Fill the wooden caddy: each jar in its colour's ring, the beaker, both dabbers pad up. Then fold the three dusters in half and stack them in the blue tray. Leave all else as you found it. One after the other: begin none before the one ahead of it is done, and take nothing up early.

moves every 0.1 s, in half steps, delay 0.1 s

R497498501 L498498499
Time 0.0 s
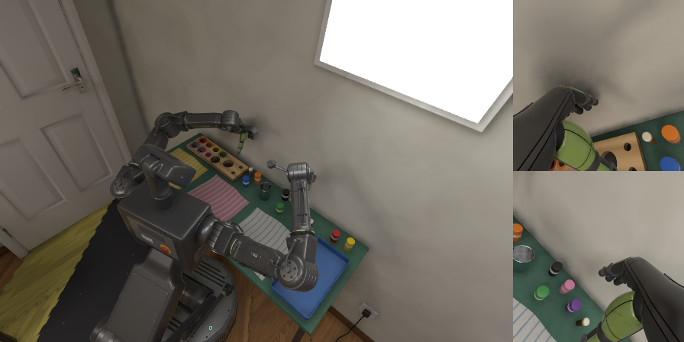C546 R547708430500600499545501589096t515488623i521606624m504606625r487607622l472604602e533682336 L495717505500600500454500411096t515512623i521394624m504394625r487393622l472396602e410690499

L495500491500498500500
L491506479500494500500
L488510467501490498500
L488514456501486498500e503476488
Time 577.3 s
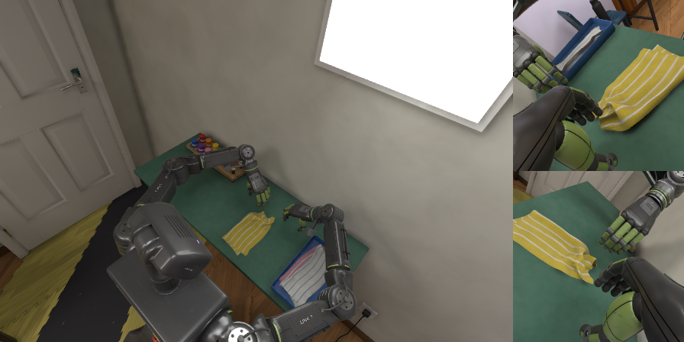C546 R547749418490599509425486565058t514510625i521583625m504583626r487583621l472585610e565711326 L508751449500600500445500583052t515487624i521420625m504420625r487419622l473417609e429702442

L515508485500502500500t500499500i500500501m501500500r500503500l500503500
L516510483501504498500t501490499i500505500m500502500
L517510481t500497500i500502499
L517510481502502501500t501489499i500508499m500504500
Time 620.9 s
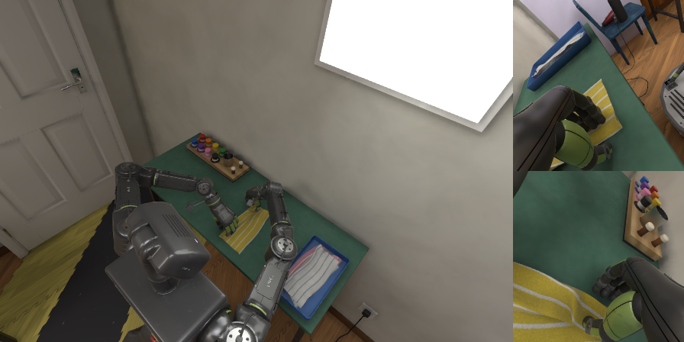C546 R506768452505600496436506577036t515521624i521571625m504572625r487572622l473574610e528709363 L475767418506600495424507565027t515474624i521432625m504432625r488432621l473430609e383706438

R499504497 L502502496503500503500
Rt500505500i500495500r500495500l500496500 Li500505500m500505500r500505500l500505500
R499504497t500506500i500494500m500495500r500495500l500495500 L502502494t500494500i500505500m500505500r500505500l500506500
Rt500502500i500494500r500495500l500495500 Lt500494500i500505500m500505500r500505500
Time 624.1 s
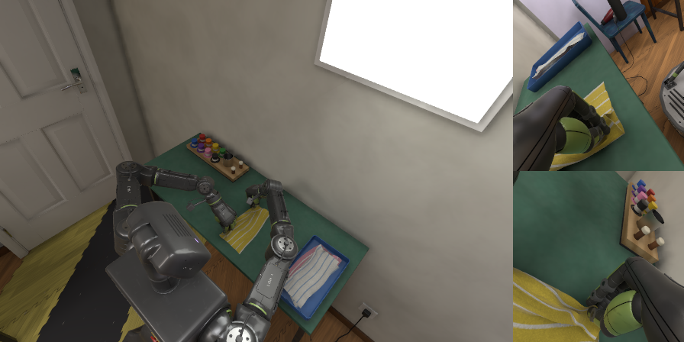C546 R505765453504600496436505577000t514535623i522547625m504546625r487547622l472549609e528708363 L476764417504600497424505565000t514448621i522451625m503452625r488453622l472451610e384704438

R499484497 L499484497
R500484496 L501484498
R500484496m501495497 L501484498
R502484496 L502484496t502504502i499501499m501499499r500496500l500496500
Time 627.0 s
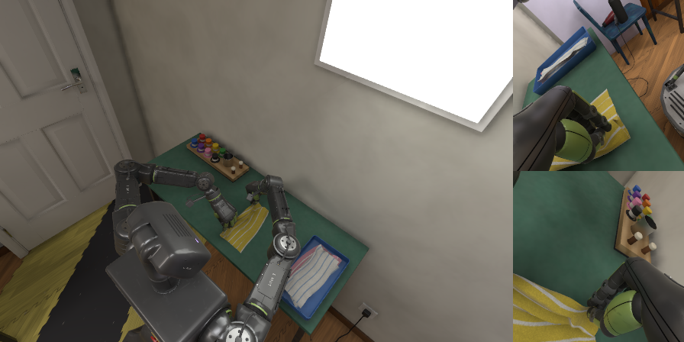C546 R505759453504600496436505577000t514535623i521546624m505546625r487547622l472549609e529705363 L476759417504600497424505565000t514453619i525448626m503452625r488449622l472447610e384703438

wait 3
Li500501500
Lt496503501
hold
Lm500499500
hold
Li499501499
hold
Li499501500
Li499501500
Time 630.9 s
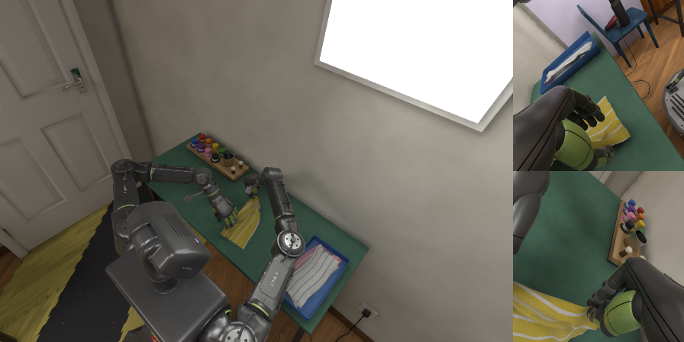C546 R502747452504600497434505575000t514535623i521546624m505546625r487547622l472549609e532700362 L475755419505600495424507565030t515476624i521431626m504431626r488430622l473428609e381702437

L501514498499502497500t501500500i500502500m500501500r500503500l500504500
L500518500t500494499i500504499m500502499
L498518499499500497500t500498500i500501500m500501500
L498518499t500494499i500504499m500502499
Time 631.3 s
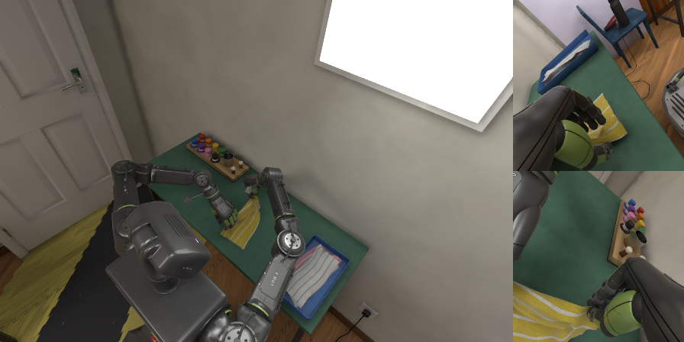C546 R502747452504600497434505575000t514535623i521546624m505546625r487547622l472549609e532700362 L475759420507600494425509565022t515472624i521435625m504434625r488433622l472431609e381703437

L500518500498500499500t501489497i500506498m500504499
L501518498498500499500t500501500i500499500m500499500
L502518496i500496501
L502516496t499507502
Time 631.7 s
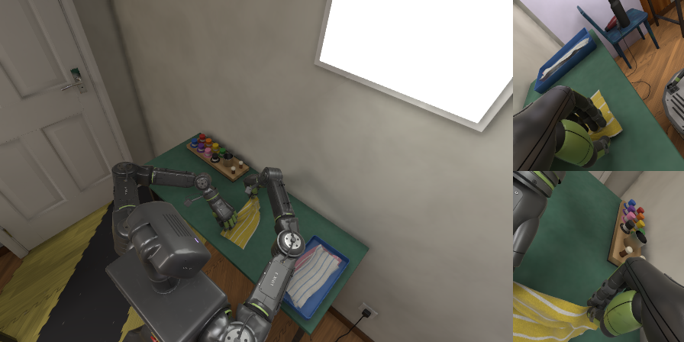C546 R502747452504600497434505575000t514535623i521546624m505546625r487547622l472549609e532700362 L475763420508599493425510565020t515470623i521436625m504434625r488433622l472431609e381705437

L502512496
L502508496
L501506498
L499504497
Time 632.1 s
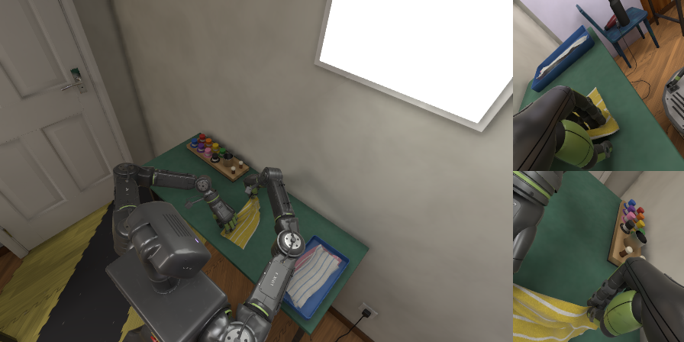C546 R502747452504600497434505575000t514535623i521546624m505546625r487547622l472549609e532700362 L475766420508599493425510565024t515473624i521434625m504434625r488433622l472431609e382706437

hold
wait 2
Lt500501500i500499500m500499500r500499500l500499500
L501500498
L501502498
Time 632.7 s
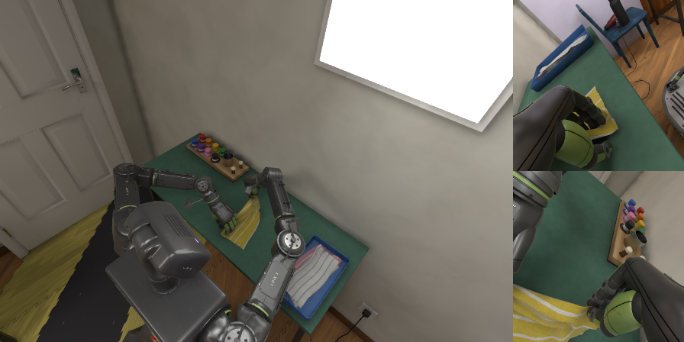C546 R502747452504600497434505575000t514535623i521546624m505546625r487547622l472549609e532700362 L475767420508599493425510565025t515473624i521433625m504433625r488432622l472431609e382706437

L502502496
hold
L499500497
hold
L501500498
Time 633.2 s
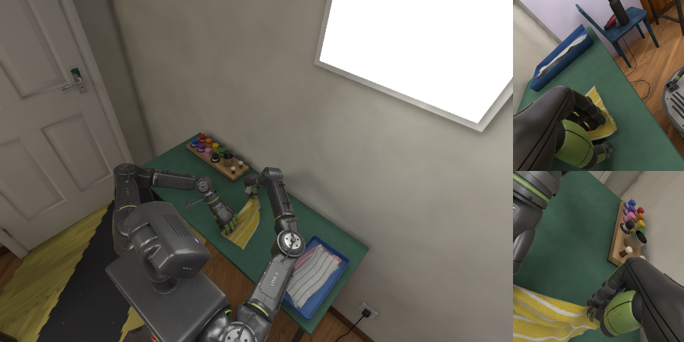C546 R502747452504600497434505575000t514535623i521546624m505546625r487547622l472549609e532700362 L475767420508599493425510565025t515474624i521433625m504433625r487432622l472431609e382707437

Lm499499501
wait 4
Lm501500500
Lt500495500i500505500m501506500r500506500l500505500
hold
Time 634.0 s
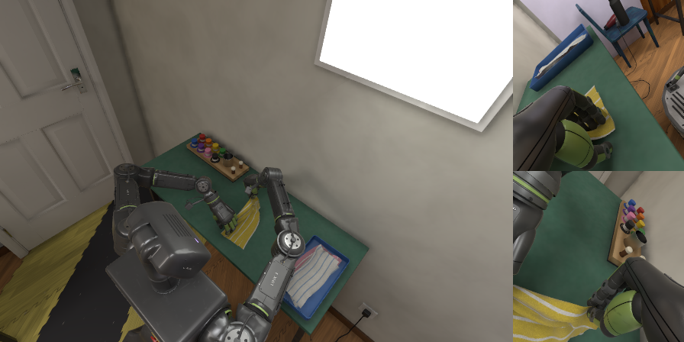C546 R502747452504600497434505575000t514535623i521546624m505546625r487547622l472549609e532700362 L475767420508599493425510565025t515474624i521433625m504433626r487432622l472431609e382707437

Lt500495500i500505500m500506500r500506500l500506500
Lt500496500i500505500m500506500r500506500l500506500
Lt500496500i500505500m500505500r500506500l500506500
Lt500496500i500506500m500506500r500506500l500506500
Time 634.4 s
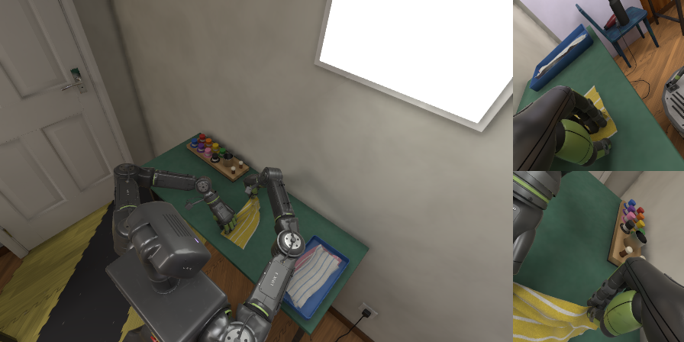C546 R502747452504600497434505575000t514535623i521546624m505546625r487547622l472549609e532700362 L475767420508599493425510565012t515467624i521440626m504441626r487440622l472439610e382707437

Lt500496500i500506500m500506500r500506500l500506500
Lt500496500i500506500m500506500r500506500l500506500
Lt500495500i500506500m500506500r500506500l501506500
L502500496t500495500i500506499m500506499r500506499l501506500
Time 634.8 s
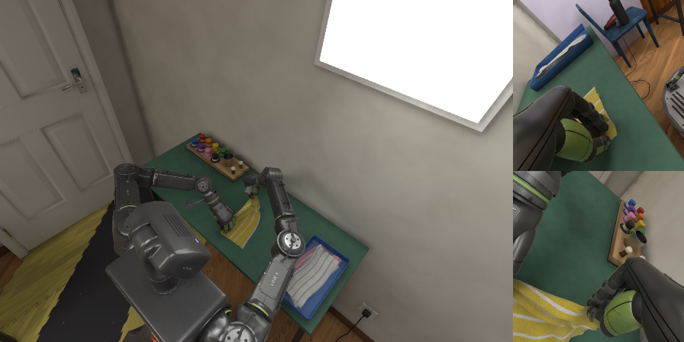C546 R502747452504600497434505575000t515535623i521546624m505546625r487547622l472549609e532700362 L475767420508599493425510565000t515463624i521447626m504448626r487448622l472446610e382707437

Lt500495500i500506498m500505499
Lt500494500
L499500497t500493499i500503499
Lt500492499r500501500
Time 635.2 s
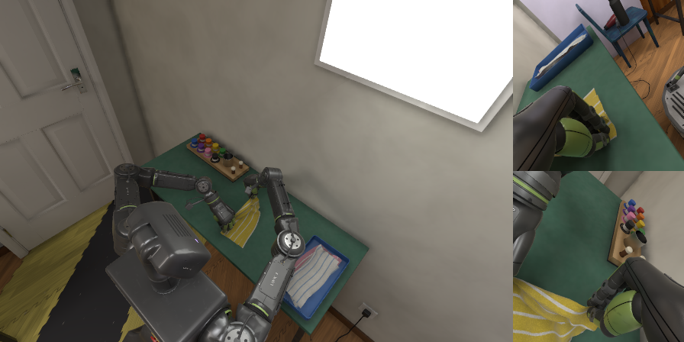C546 R502747451504600497434505575000t515535623i521546624m505546625r487547622l472549609e532700362 L475767420508599493425510565000t515460626i522450625m504452626r487452621l473451610e382707437

Lt501488495i499505498m500504498
Lt502478491i498511496m501506497
Lt503470487i497517493m501508496
hold
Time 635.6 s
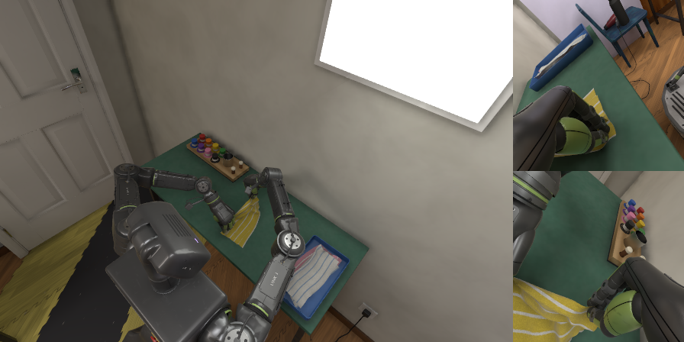C546 R502747452504600497434505575000t515535623i521546624m505546625r487547622l472549609e532700362 L475767420508599493425510565000t515455624i522448626m504453625r487453621l473451610e382707437

L499500497
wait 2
Li495514494
L501502498
hold
L501500498i496515493
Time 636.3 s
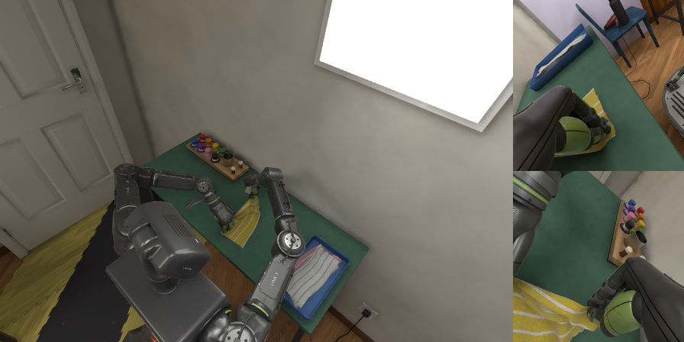C546 R502747451504600497434505575000t515535623i521546624m505546625r487547622l472549609e532700362 L475768419508599493425510565000t514452624i523451625m504454625r487453621l473451610e382707437

R501498498
L502500496i496515493
hold
hold
hold
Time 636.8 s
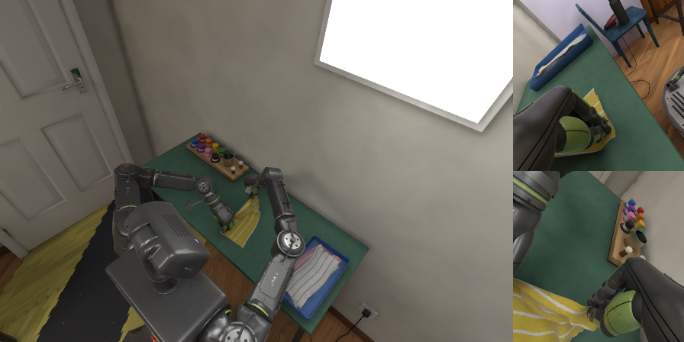C546 R502747452504600497434505575000t515535623i521546624m505546625r487547622l472549609e532700363 L475768419508599493425510565000t514451623i523451625m504454625r487453621l473451610e382707437

L502500496
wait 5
L502498496
L502496496t503479490
L500494496t503480491i496514494
L499492497t503481491m500506497
L501492498i495513494
L501492498
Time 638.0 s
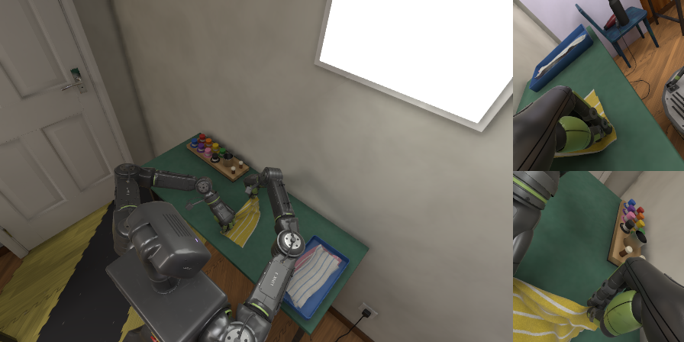C546 R502747452504600497434505575000t514535623i521546624m505546625r487547622l472549609e532700363 L475767419508599493425510565000t515450623i526454624m503454625r487453621l473451610e382707437

L499490497t503482492i494509496
L499490497i494509496m502505497
L502490496t503483492
L502490496i498512494
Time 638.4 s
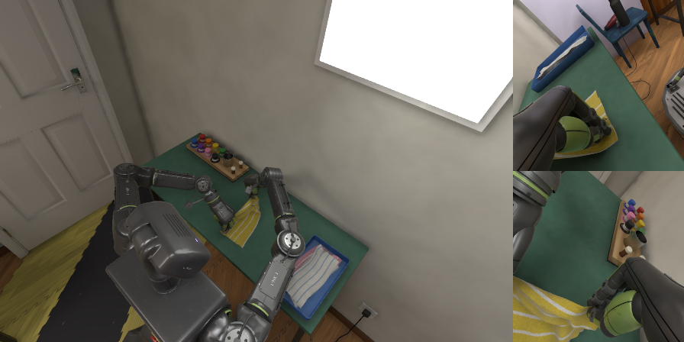C546 R502747452504600497434505575000t514535623i521546624m505546625r487547622l472549609e532700363 L475765419508599493425510565000t513449623i521452625m503453625r487453621l473451610e382706437

L499488497
L499486497
L499484497
L501484498
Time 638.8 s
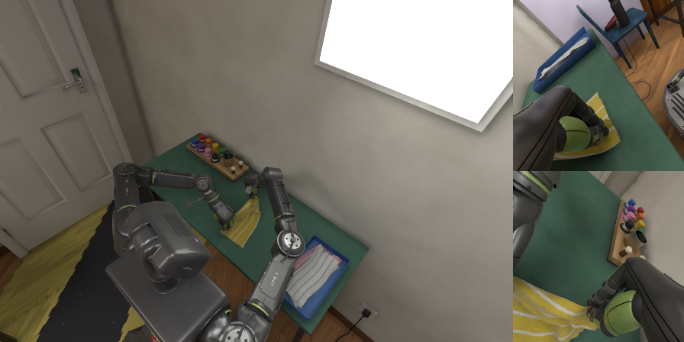C546 R502747452504600497434505575000t514535623i521546624m505546625r487547622l472549609e532700363 L475763419508599493425510565000t512449623i519452625m503452626r487453621l473451610e382705437

L502484496
L500484496
L499484497
L499486497t503508502i502498501m501498500r500496500l500496499
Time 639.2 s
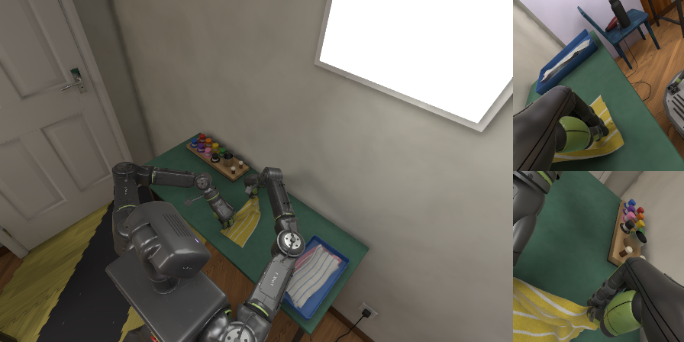C546 R502747452504600497434505575000t514535623i521546624m505546625r487547622l472549609e532700363 L475760419508599493425510565000t512449623i519452625m503452626r487453621l473451610e381705437

L499490497t502508501i503497501m500497500
Lt501509501i503497501m499497501
Lt500507500
Lt499506500i501498501m499498501
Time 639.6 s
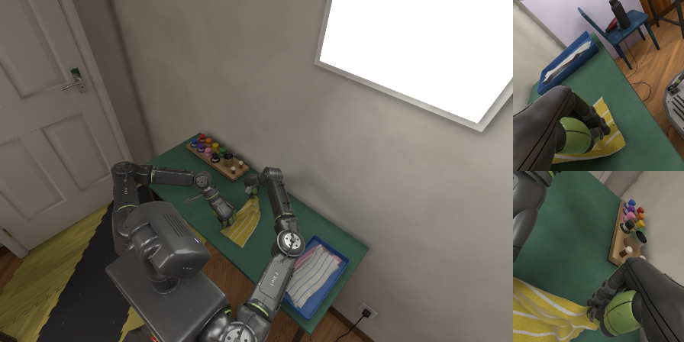C546 R502747452504600497434505575000t514535623i521546624m505546625r487547622l472549609e532700363 L475759419508599493425510565000t514450621i522452625m503452625r487449621l473447609e381704437

Lt499505500
Li502496502m499497502
L500496500499500497500t498511502i503491503m498492503r500494501l499495501
L499494502497500497500t497522502i503481504m499480504r500485501l499490501
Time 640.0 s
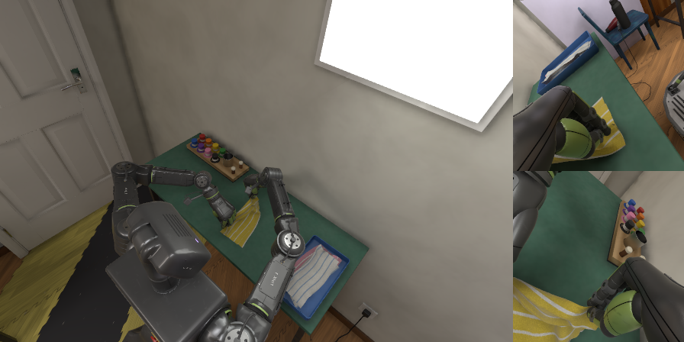C546 R502747452504600497434505575000t514535623i521546624m505546625r487547622l472549609e532700363 L475758419508599493425511565000t513451620i523453625m503452625r487448622l472446609e381704437

L496494505496500494500t497530502i503476505m499476503r500482501l499482501
L496492505494500493500t500523501i500479501m499485500r500489500l501484500
L495492507492500492500t501511501i500488500m501491499r500491499
L494492508491500490500t502503501i499492499m501497499l501495499
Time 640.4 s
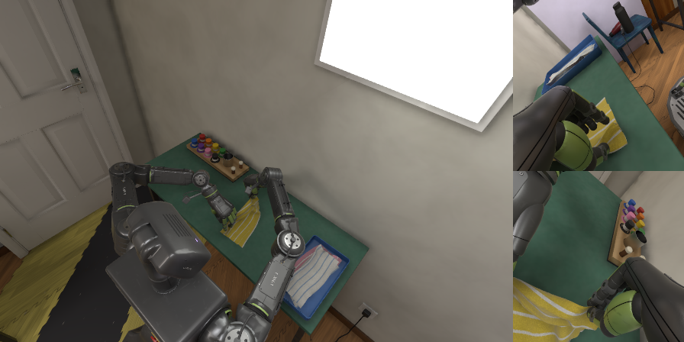C546 R502747452504600497434505575000t514535623i521546624m505546625r487547622l472549609e532700363 L474757421513598488426518564036t512480622i525428628m501429627r487431622l472428610e379704436

L496496509491498490500i498497498m502498499
L497500507491498490500t502499501i497500498
L497504507490500487500
L500508506490500487500i499501499
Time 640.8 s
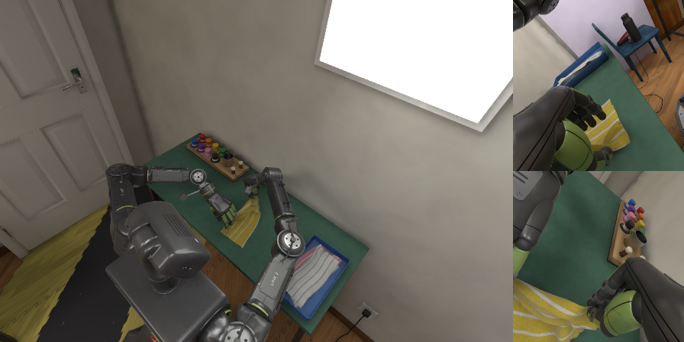C546 R502747452504600497434505575000t515535623i521546624m505546625r487547622l472549609e532700363 L474757422521596482427527562038t513480623i523426626m503427626r487427621l473426609e376706434

L500510506491500490500
L500510504493500491500m501501500
L500508504494500493500t501499501i499501500
L499506502496500494500
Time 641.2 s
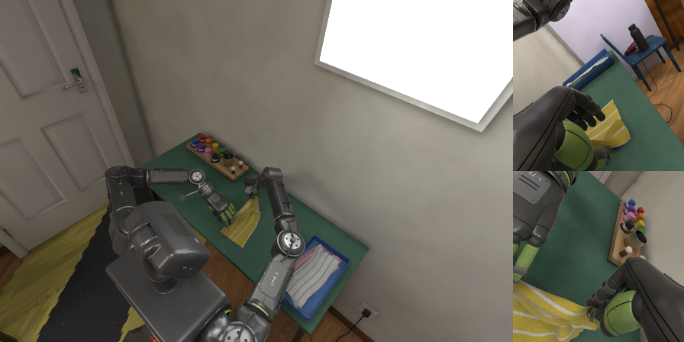C546 R502747452504600497434505575000t515535623i521546624m505545625r487547622l472549609e532700363 L474760424529593476429538560036t514479624i522427626m504428626r487427621l473426609e375708433

L500504500497500497500
L500502500497500497500m500500499
hold
hold
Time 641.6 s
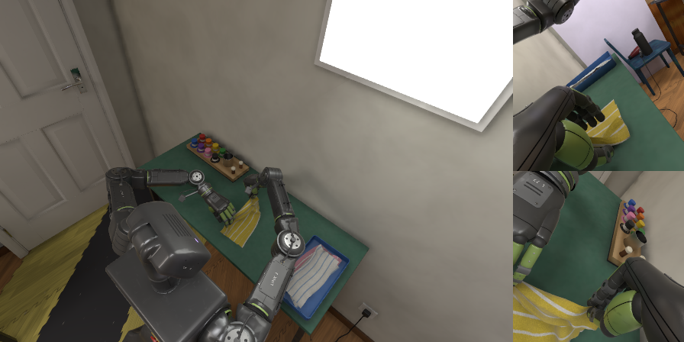C546 R502747452504600497434505575000t515535623i521546624m505545625r487547622l472549609e532700363 L474761425531591474431541559035t515478625i521428626m504428625r487427621l473426609e375709433

hold
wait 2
L504500500t500501500i500499500l500499500
L507504503
L510508507
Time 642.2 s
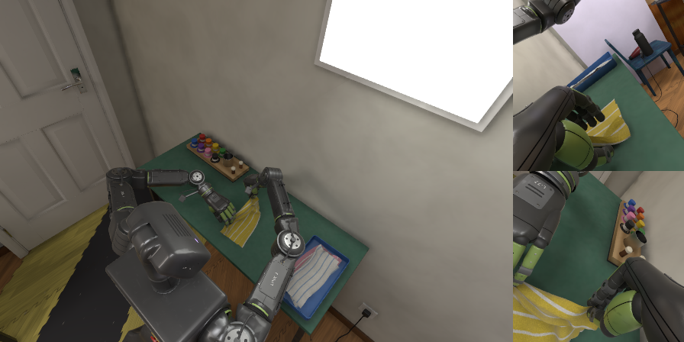C546 R502747452504600497434505575000t515535623i521546624m505545625r487547622l472549609e532700363 L475761425531591474431541559036t514479625i521427626m504428625r487427621l472425609e376709433

L510508507
L512508507
L513508505499500502500
L515508500
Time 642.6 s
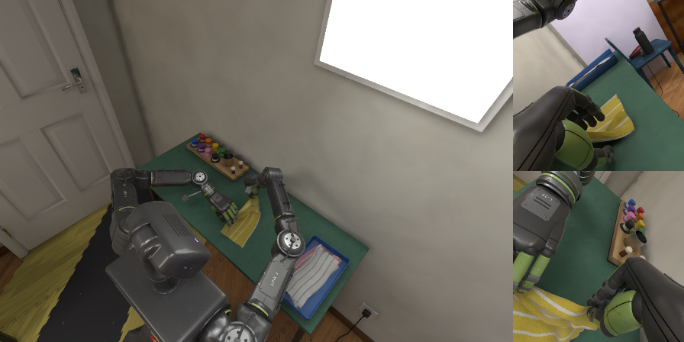C546 R502747452504600497434505575000t515535623i521546624m505545625r487547622l472549609e532700363 L477764427531591473430541559036t514479625i521427626m504428625r487427621l472425609e379711435

L516506494502500501500
L515504489
L514500487e511500505
L512498488e511500505
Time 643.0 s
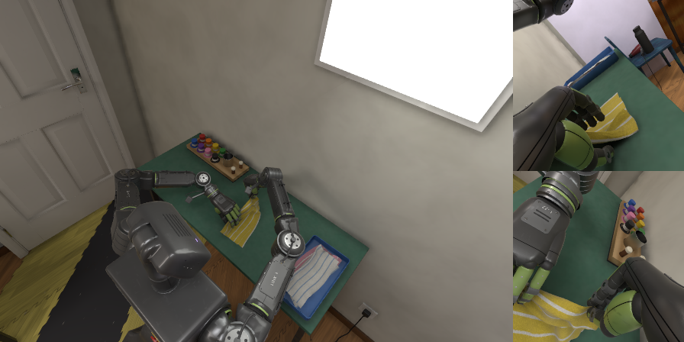C546 R502747452504600497434505575000t515535623i521546624m505545625r487547622l472549609e532700363 L481765426530592474430540559036t514479625i521427626m504428625r487427621l472425609e382712436

L511496489e509500504
L508498490
L506498492
L503498493
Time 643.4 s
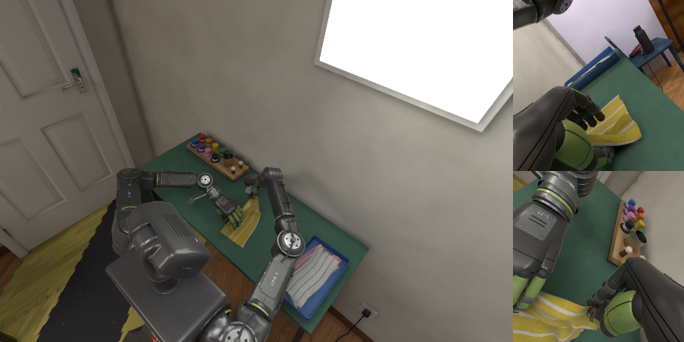C546 R502747452504600497434505575000t515535623i521546624m505545625r487547622l472549609e532700363 L483765424530592474430540559036t514479625i521427626m504428625r487427621l472425609e383712436

hold
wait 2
L501496498t501494500i500507500m500504501r500505500l500505500
hold
Li500507499m500505500r500505500l500505500
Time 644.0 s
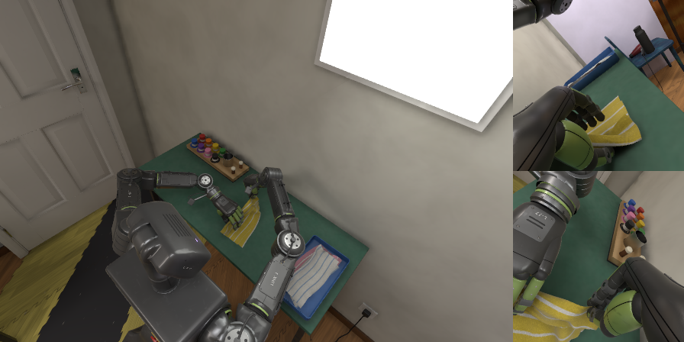C546 R502747452504600497434505575000t515535623i521546624m505545625r487547622l472549609e532700363 L483765424530592474430540559031t515476625i521431626m504430626r487430621l472427609e383712436

Lt500495500i500507500m500506500r500505500l500505500
Lt500496500i500506500m500506500r500505500l500505500
Lt500495500i500505500m500506500r500505500l500505500
Lt500496500i500507500m500506500r500505500l500505500
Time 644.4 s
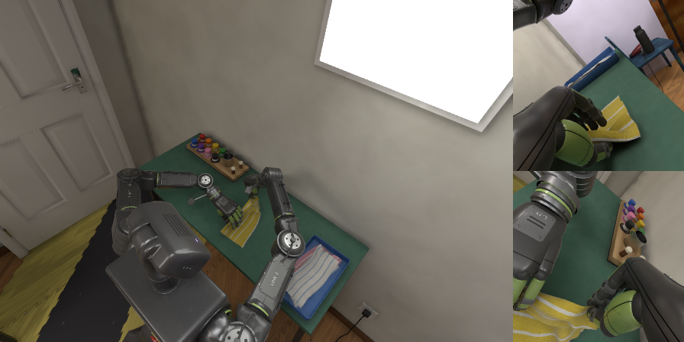C546 R502747452504600497434505575000t515535623i521546624m505545625r487547622l472549609e532700363 L483765424530592474430540559016t515470625i521440626m504438626r487437621l472434609e383712436

Lt500495500i500506500m500506500r500505500l500505500
Lt500495500i500506500m500506500r500505500l500505500
Lt500495499i500507499m500506499r500505500l500505500
Lt500495500i500507499m500506499r500505500l500505500
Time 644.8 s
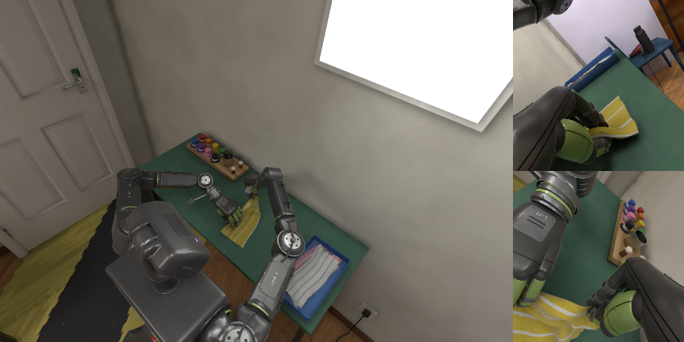C546 R502747452504600497434505575000t515535623i521546624m505545625r487547622l472549609e532700363 L483765424530592474430540559005t515465625i521446626m504444626r487442622l472440609e383712436

Lt499495500i500506499m500506500r500505500l500505500
Lm500505500r500505500l501505500
Lt500494499m500506499r500505500l501505500
Lt501488496i499507497m500504498r500505500l500506500
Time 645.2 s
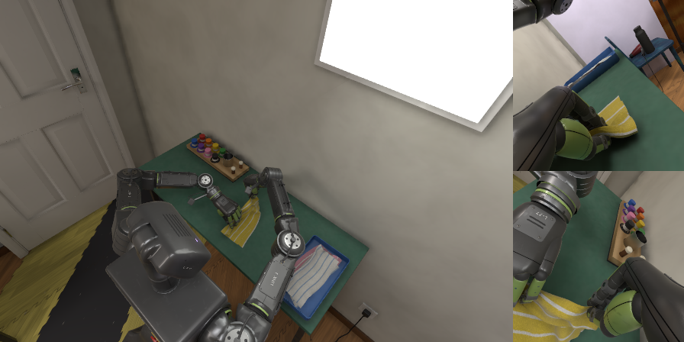C546 R502747452504600497434505575000t515535623i521546624m505545625r487547622l472549609e532700363 L483765424530592474430540559000t515464626i522449626m504449627r487448622l472446609e383712436

Lt501480493i498512496m501505497l500504500
Lt502473490i498515494m501507496
Lt502474490
hold
